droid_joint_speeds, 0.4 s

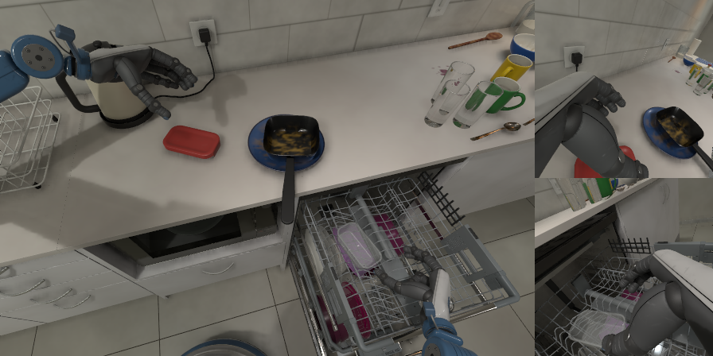R joints -7 24 -6 102 -148 31 -126, 694 -260 752, 40 68 -62, 86 -51 0, 97, tips 21 7 177, 34 125 178, 9 126 178, -14 57 94, -30 56 84. L joints -6 71 7 110 93 -41 39, 679 438 1090, 17 -74 -65, -97 -22 0, 118, tips 21 3 176, 30 -136 178, 6 -136 178, -18 -137 173, -39 -136 151. Torso joints 445. Camera 310 -47 1533, 49 28 -83, 50 -87 0

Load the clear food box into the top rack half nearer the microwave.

[-0.10, 0.16, 0.14, 0.27, 0.17, 0.12, 0.10, 0.29, 0.000, 0.000, 0.000, 0.000, 0.000, 0.000, 0.000, 0.000, 0.000, 0.000, 0.000, 0.000, 0.000, 0.000, 0.000, 0.01, 0.00, -0.01, 0.00, 0.00, 0.00, 0.00, 0.13, 0.000, 0.000, 0.000, 0.000, 0.000, 0.000, 0.000, 0.000, 0.000, 0.000, 0.000, 0.000, 0.000, 0.000, 0.000, 0.000]
